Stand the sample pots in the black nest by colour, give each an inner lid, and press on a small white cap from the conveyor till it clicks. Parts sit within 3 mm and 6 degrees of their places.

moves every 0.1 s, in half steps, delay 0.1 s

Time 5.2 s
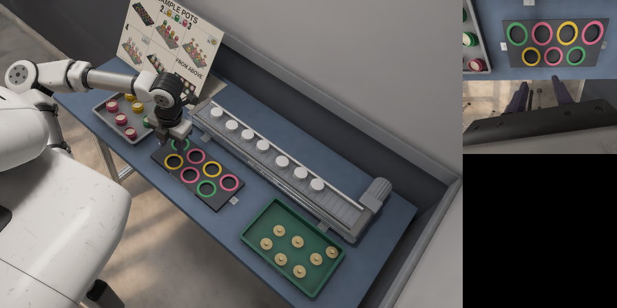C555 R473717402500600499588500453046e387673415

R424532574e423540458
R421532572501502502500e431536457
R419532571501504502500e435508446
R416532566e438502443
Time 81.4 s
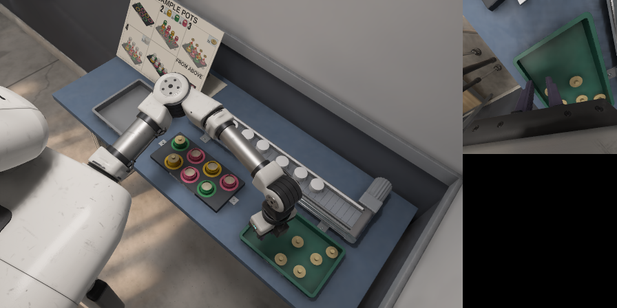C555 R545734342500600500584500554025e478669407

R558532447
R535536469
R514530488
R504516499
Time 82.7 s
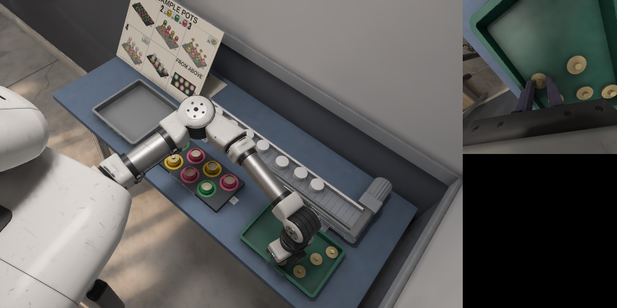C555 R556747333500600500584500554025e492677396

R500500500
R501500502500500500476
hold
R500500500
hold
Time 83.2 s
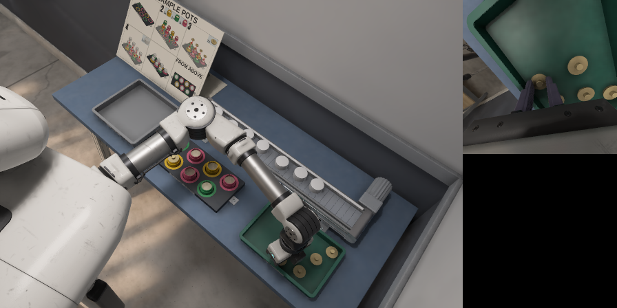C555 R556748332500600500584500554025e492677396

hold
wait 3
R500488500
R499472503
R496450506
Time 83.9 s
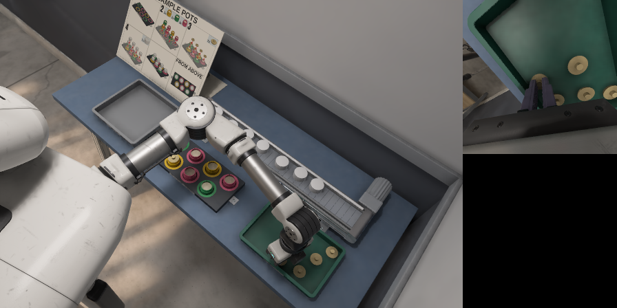C555 R556747332500600500584500554011e492677396

R487436516
R468442543
R447460571
R435480584
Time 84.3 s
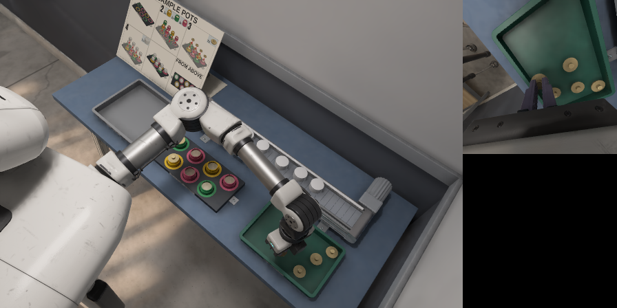C555 R552736337500600500584500554011e487671400

R432492588
R432500588
R432500588
R432500588
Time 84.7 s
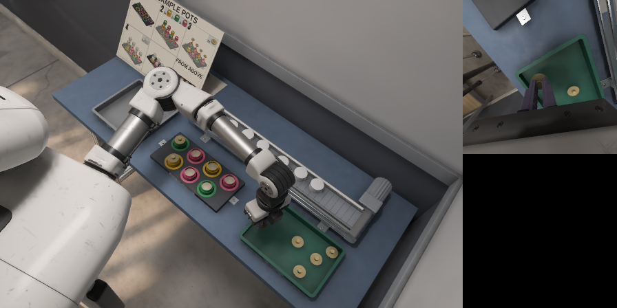C555 R540733353500600500584500554011e468669413

R432500588e398510541
R431500586
R432500588
R434500587
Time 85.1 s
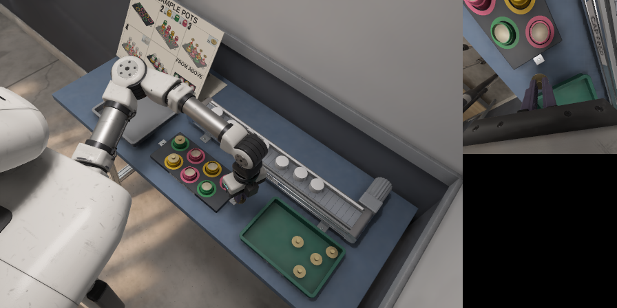C555 R526733371500600500584500554011e447670421

R432500588
R432500588
R433500585500500500500
R433502585
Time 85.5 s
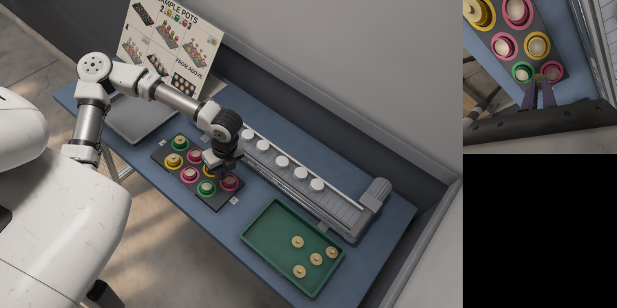C555 R509733392500600500584500554011e424672424

R434504587
R439508578
R449514566
R468520543
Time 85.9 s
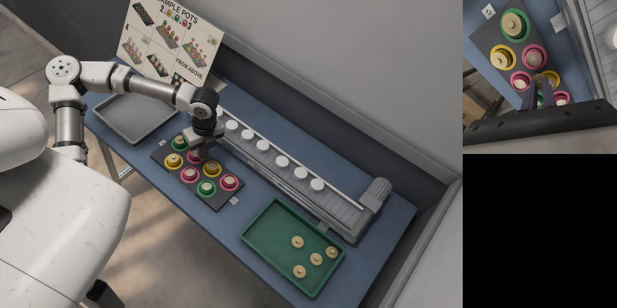C555 R497734408500600500584500554011e405676422

R485522521
R496514506
hold
hold
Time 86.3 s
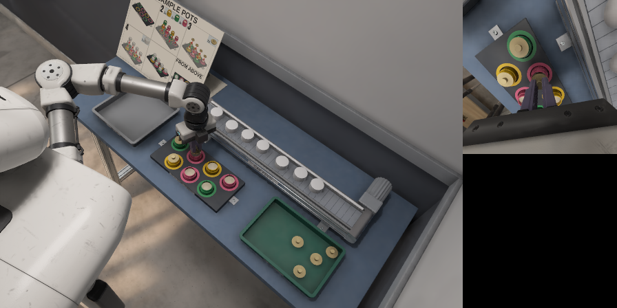C555 R491738416500600500584500554011e400678422

R499510498
R499518498
R499518498
R502512499500500500513
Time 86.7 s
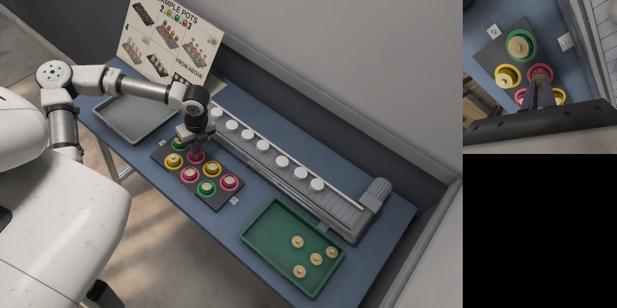C555 R490740416500600500584500554011e400679422

R502508499
hold
hold
hold
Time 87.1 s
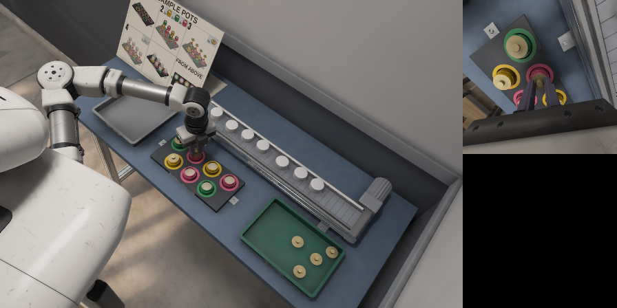C555 R491742416500600500584500554024e400680422

hold
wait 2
R500486500
R503474497
R522466480
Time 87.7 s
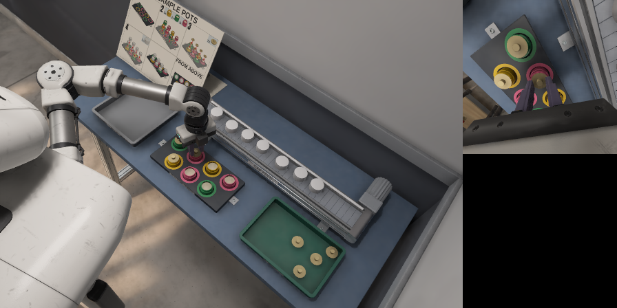C555 R491741416500600500584500554024e400679422

R548466457
R571476439
R581488429
R585498423
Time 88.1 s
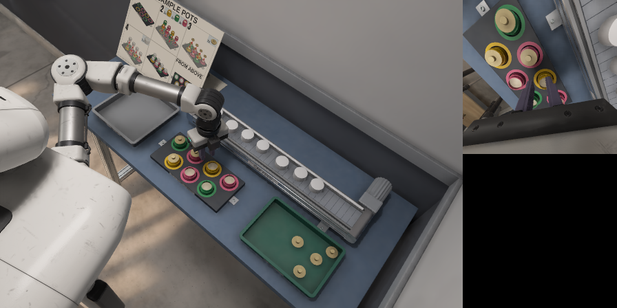C555 R500734408500600500584500554024e410675423

R587500422
R587500422
R587500422
R587500422
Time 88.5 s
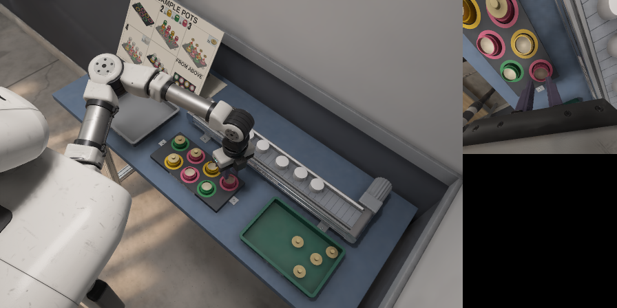C555 R520734389499600500584500554024e434673424

R587500422
R585502423
R585500423
R588500424
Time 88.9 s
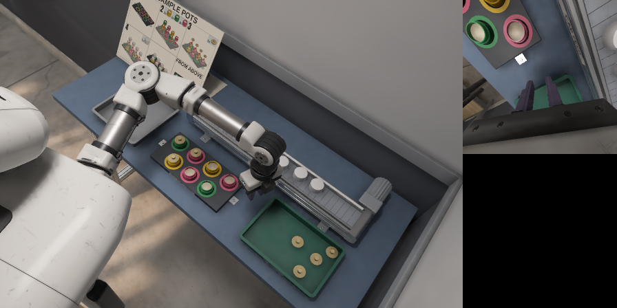C555 R539734373500600500584501554024e457672418

R588500424
R587502422
R585508423
R576520433
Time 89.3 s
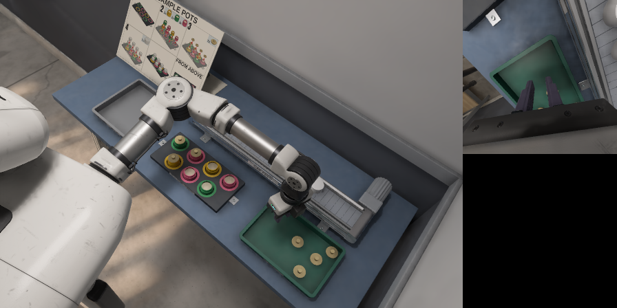C555 R555734358500600500584501554024e479673407

R564532444
R539534467
R518530486
R504518499
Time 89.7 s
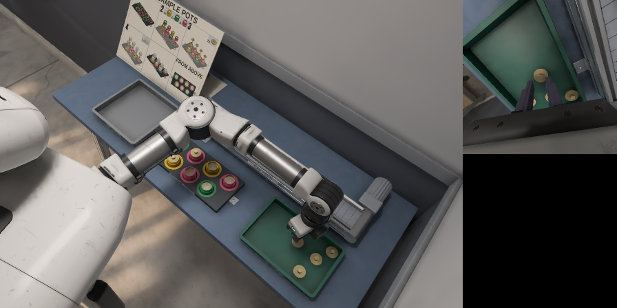C555 R568739346500600500584500554024e492677396

hold
hold
hold
R500518500
R502532499
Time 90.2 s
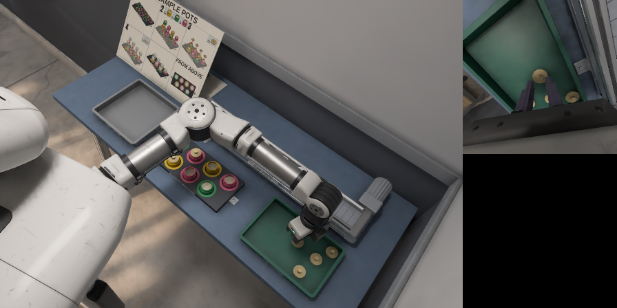C555 R569742346500600500584500554024e493678396

R502534499
R500522500
R500512500
hold
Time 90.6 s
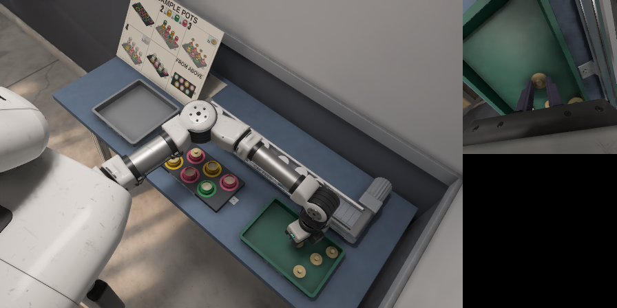C555 R569747346500600500584500554024e494681396

R500500500
R500498500500500500476
hold
R500500500
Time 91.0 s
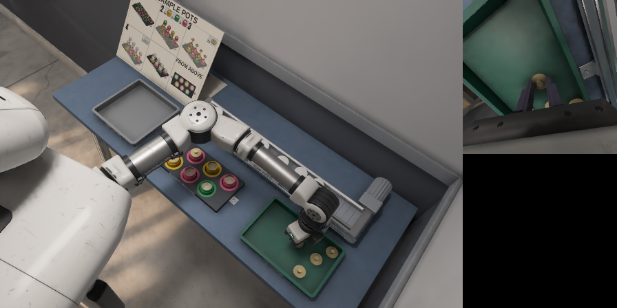C555 R569748346500600500584500554024e494681396

hold
hold
hold
hold
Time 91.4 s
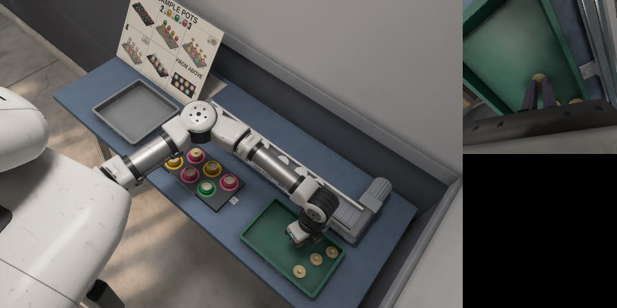C555 R569748346500600500584500554011e494681396

hold
R500488500
R498472501
R491448506
R480434514
R452442532
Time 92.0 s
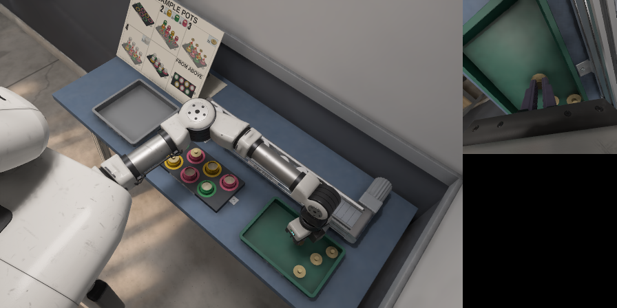C555 R568742346500600500584500554011e492678396

R422462548
R407482559
R404494562501500502500
R403498560
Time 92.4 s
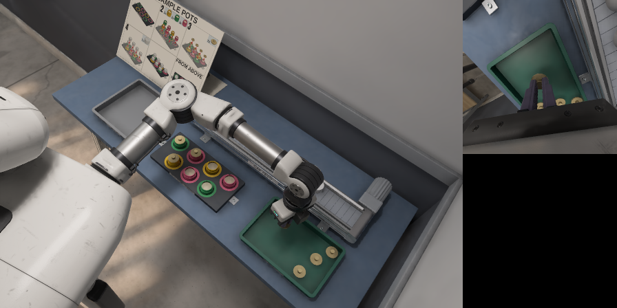C555 R557733354501600500584499554011e479672407

R402500561e401500555
R402500561
R402502561
R402500561
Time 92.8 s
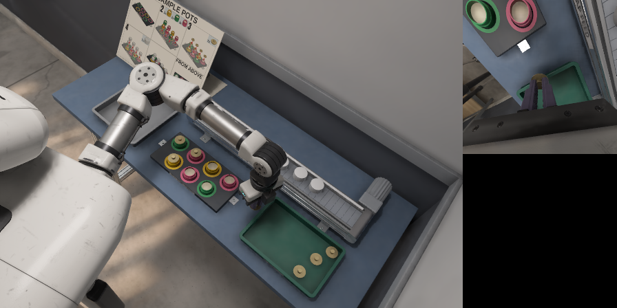C555 R534733368501600500584499554011e458671418

R402500561
R403500560
R404502562
R404502562500500500500
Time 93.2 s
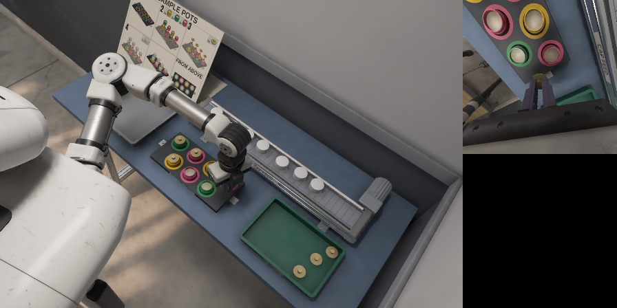C555 R516733379500600500584500554011e434671424

R405504559
R414508554
R427514544
R452520530
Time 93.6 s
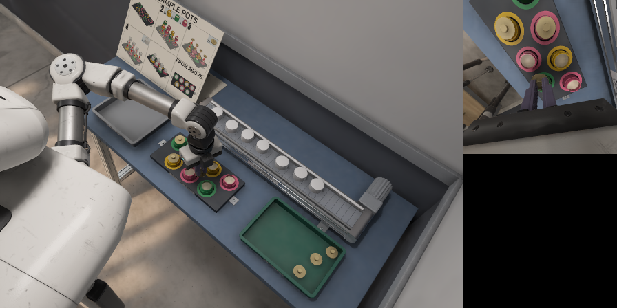C555 R494734394501600500584499554011e408674423

R475522514
R493516505
hold
hold
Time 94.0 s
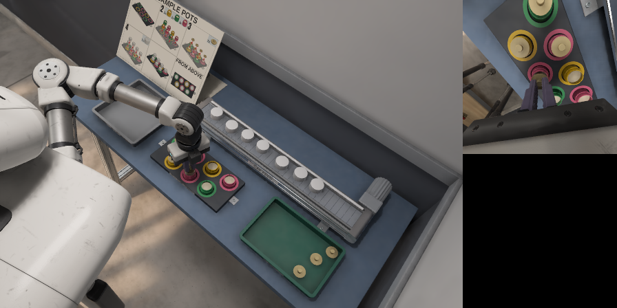C555 R487738398500600500584500554011e399677421

hold
R500508500
R502518499
R502518499
R502512499500500500514
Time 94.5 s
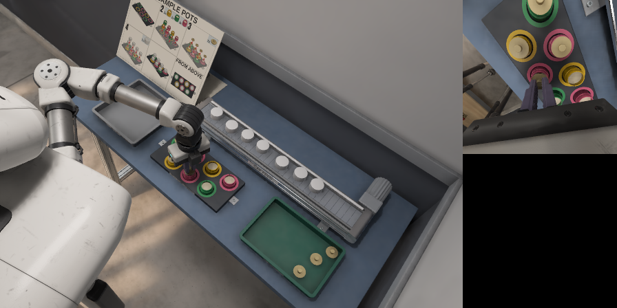C555 R487740398500600500584500554011e400678421

R500506500
hold
hold
hold
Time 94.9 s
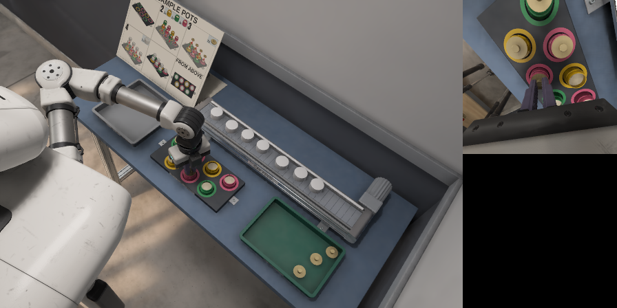C555 R487742398500600500584500554011e400678422

hold
hold
hold
R500488500
R503476497
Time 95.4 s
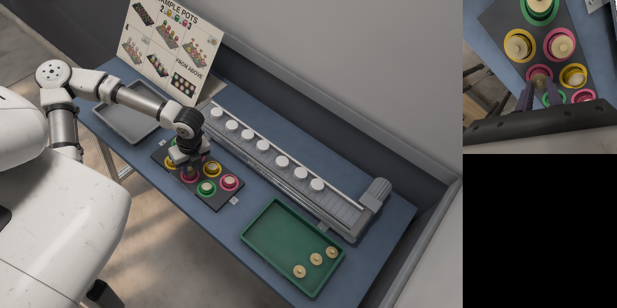C555 R487742398500600500584500554025e400678422

R520468481
R541468462
R562476445
R575488434
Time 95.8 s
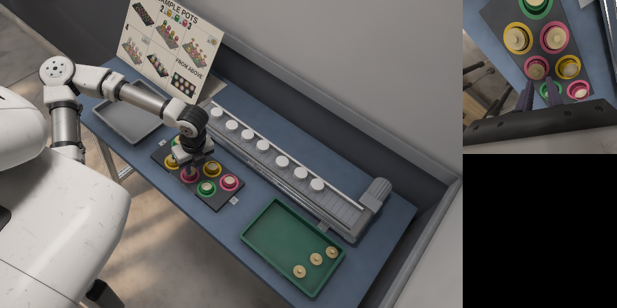C555 R492736394500600500584500554025e406675422

R581496427
R582500426
R582500426
R581500429
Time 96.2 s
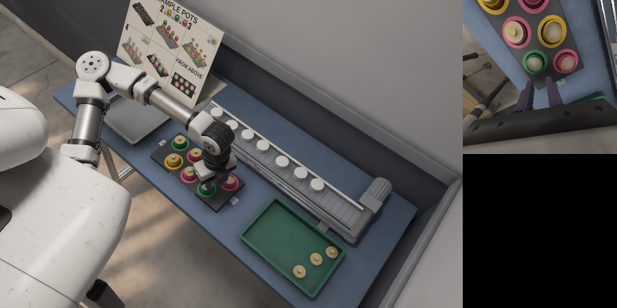C555 R508734379500600500584500554025e430671424

R583500428
R582500426
R582500426
R581500427
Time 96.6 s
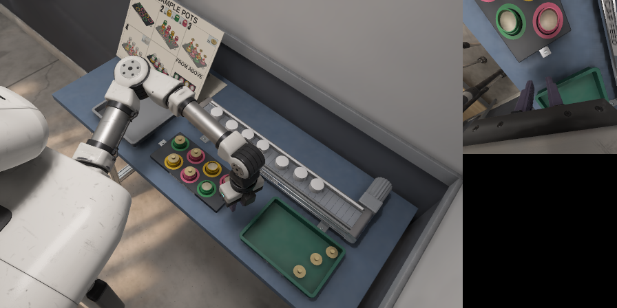C555 R526734363500600500584500554025e455669419

R581502427
R582500426
R582500426
R582500426
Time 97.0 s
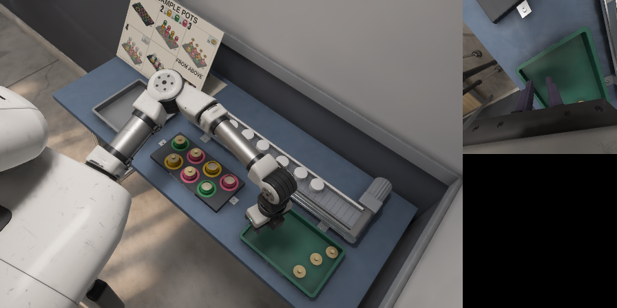C555 R543734347500600500584500554025e476669408

R583504428500500500500
R579508429
R570522438
R556532452
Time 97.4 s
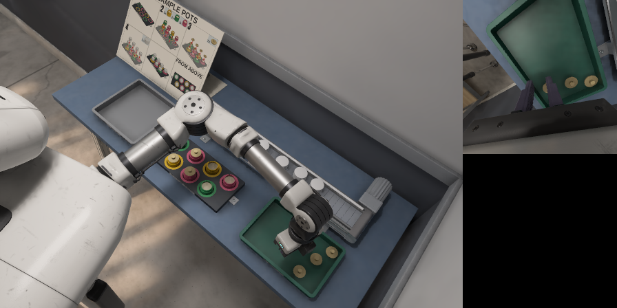C555 R560735332499600500584501554025e494672393

R534534471
R514528488
R504516499
R501506502
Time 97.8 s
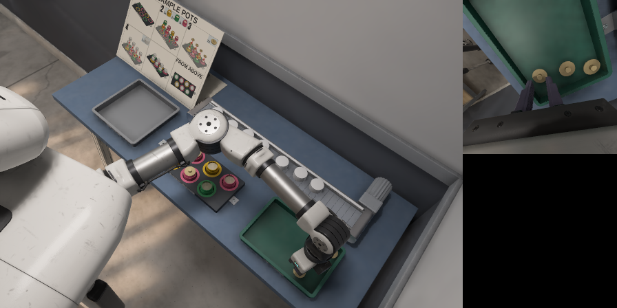C555 R568741324500600500584500554025e501676384

hold
hold
R499516498
R499532496
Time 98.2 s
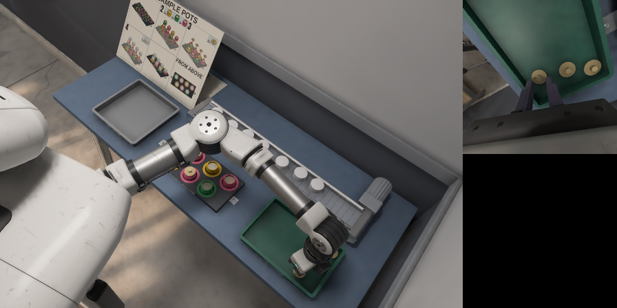C555 R568742325500600500584500554025e501677385

R497534499
R500522500
R500512500
hold
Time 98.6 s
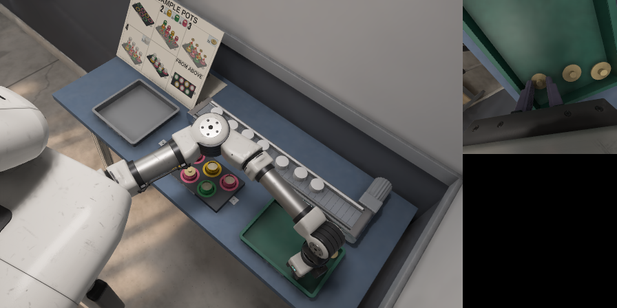C555 R568748324500600500584500554025e502679385

hold
R500498500500500500476
hold
R500500500
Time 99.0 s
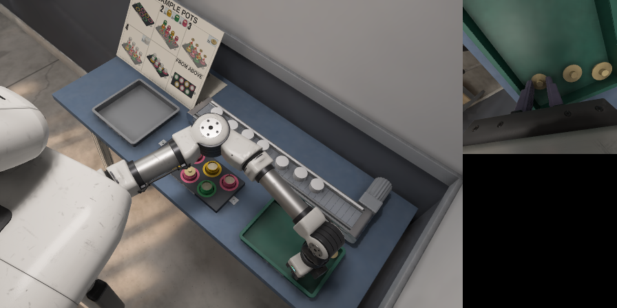C555 R568748324500600500584500554025e502680385

hold
hold
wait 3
R500490500
R498476501
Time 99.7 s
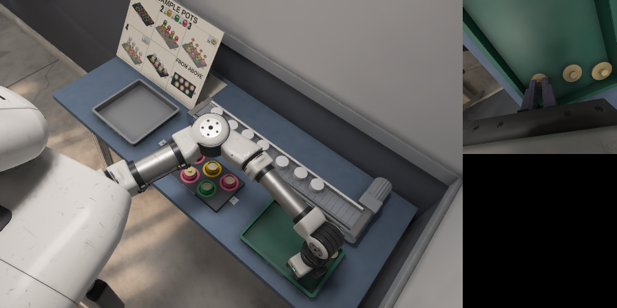C555 R568748324500600500584500554011e502680385

R496452506
R491436514
R471440540
R449458566
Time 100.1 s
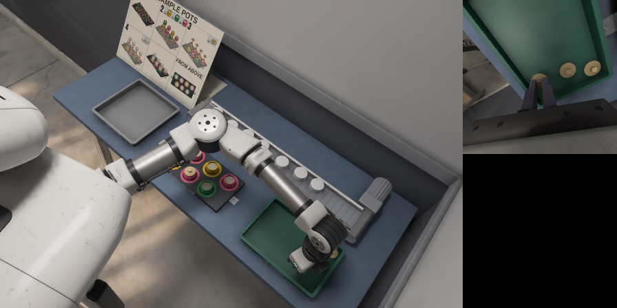C555 R567739326500600500584500554011e500675386

R436478582
R432492583
R432498583
R431500586
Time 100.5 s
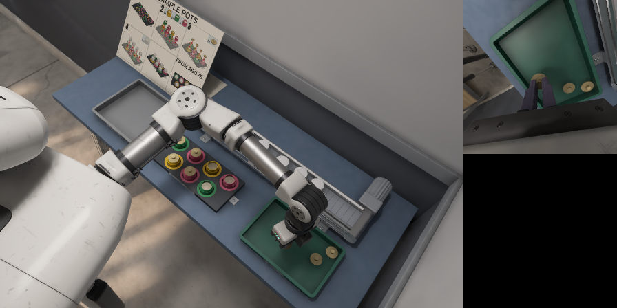C555 R555733341501600500584499554011e486670400

R431500586
R433500585e411506557
R432500583
R432500583
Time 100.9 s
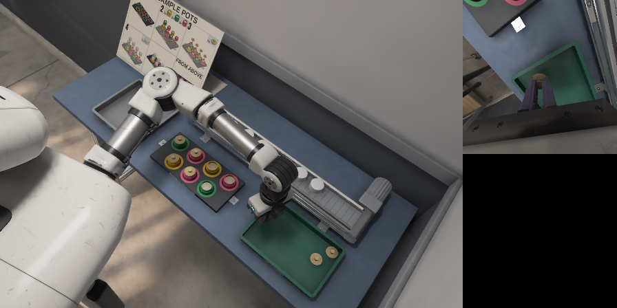C555 R540733359500600500584500554011e468670413

R432500583
R433500585
R433500585
R432500583500500500500
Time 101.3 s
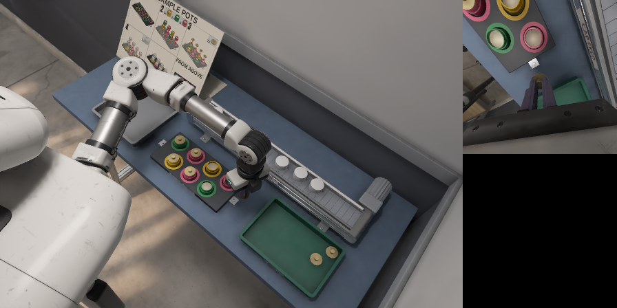C555 R526733377500600500584500554011e447671422

R434500582
R434504582
R442510575
R451516561
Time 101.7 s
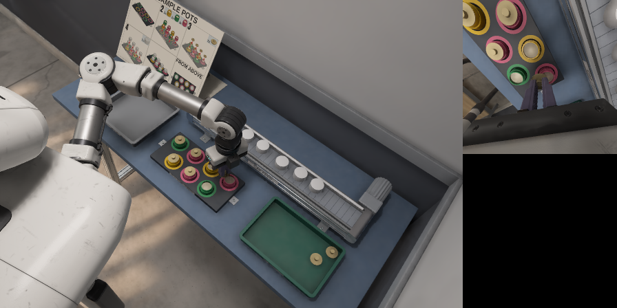C555 R514733393500600500584500554011e426673424

R468520539
R484520519
R496514506
hold
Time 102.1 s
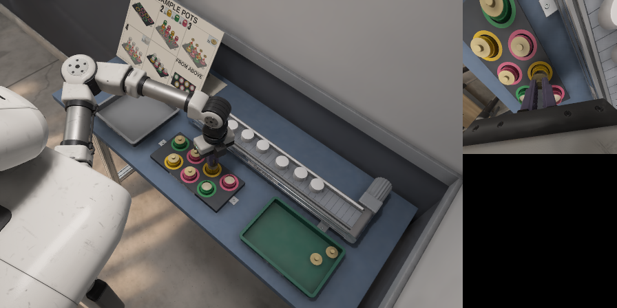C555 R504737404500600500584500554011e416676425

hold
hold
R502508499
R504518499
R502518499498500501500
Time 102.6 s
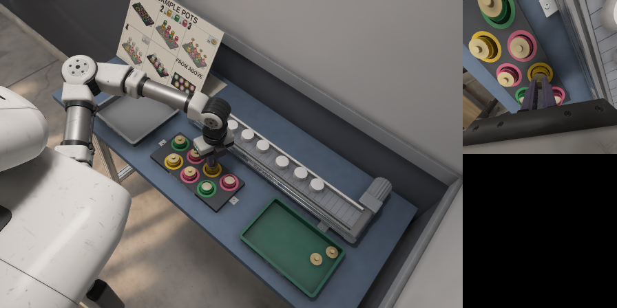C555 R504738404500600501584500554011e416676425

R500512500498500501514
R501506502
hold
hold
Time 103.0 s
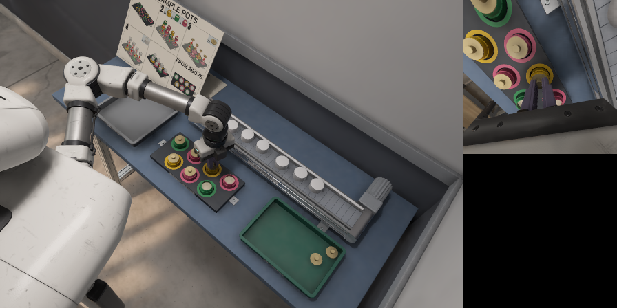C555 R505741404500600500584501554011e417678425

hold
hold
hold
hold
R500488500
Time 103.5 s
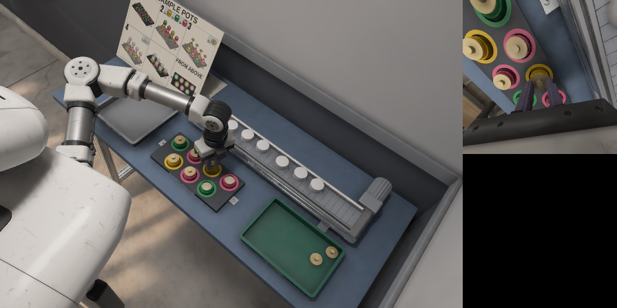C555 R505741404500600500584501554025e417678425

R505474496
R523466478
R547468455
R568478438
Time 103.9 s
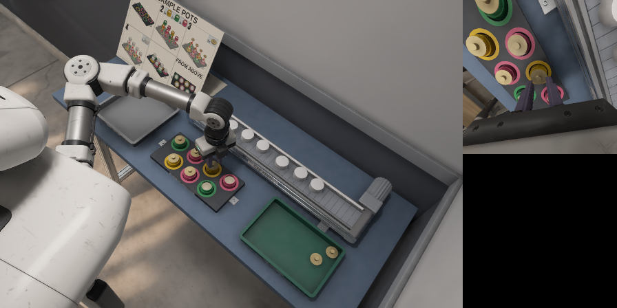C555 R507737402500600500584500554025e419675425

R579490428
R584498423
R585500421
R585500421
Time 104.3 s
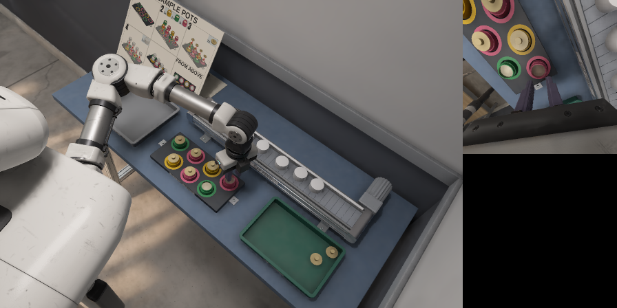C555 R522734388499600500584501554025e439672423

R585500421
R585500421
R585500423
R585500423
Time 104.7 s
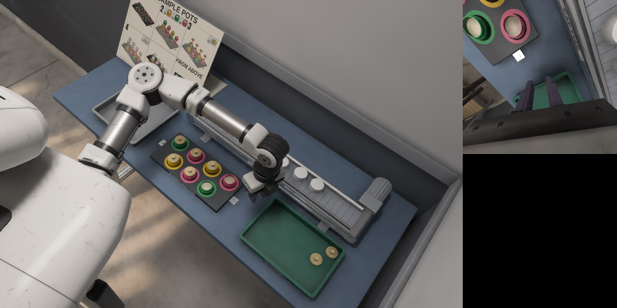C555 R538734373499600499584501554025e462672417

R585500421
R585502421
R585502423
R585504423
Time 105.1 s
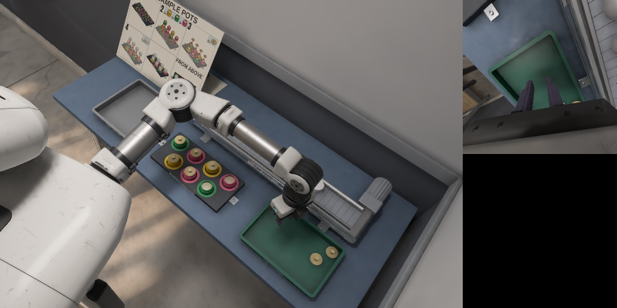C555 R556734356499600499584501554025e483673404

R584508423502500499500
R574518432
R562530445
R539534467
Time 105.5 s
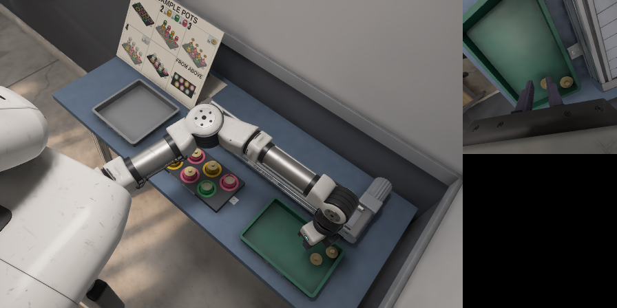C555 R576735338499600500584501554025e500676387

R516532487
R504518499
hold
hold
